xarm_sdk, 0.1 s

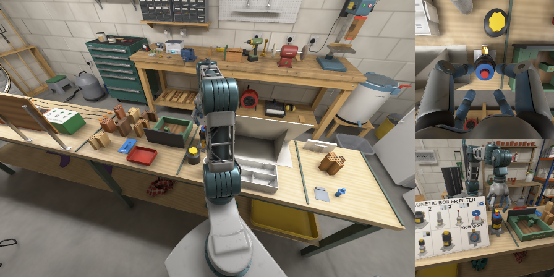R 563 -245 188, 0 0 -100, 100 -6 0, 68, tips 0 -44 157, 44 0 158, 0 43 157, -44 0 158. Base. Camera 8 117 712, 59 -40 -71, -56 -83 0
arm.set_servo_cartesian([562.7, -244.6, 188.4, -179.9, -0.2, 86.8])
arm.set_gripper_position(360)
arm.move_thumb(0.0, -43.5, 157.1)
arm.move_index(43.8, 0.0, 157.8)
arm.move_middle(0.0, 43.5, 157.5)
arm.move_ring(-43.7, 0.0, 157.6)
base.move(0.0, 0.0, 0.0)

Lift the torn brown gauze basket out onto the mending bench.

arm.set_servo_cartesian([562.6, -244.4, 177.5, -179.9, -0.2, 87.0])
arm.move_thumb(0.0, -43.4, 157.0)
arm.move_index(43.7, 0.0, 157.8)
arm.move_middle(0.0, 43.3, 157.5)
arm.move_ring(-43.6, 0.0, 157.7)
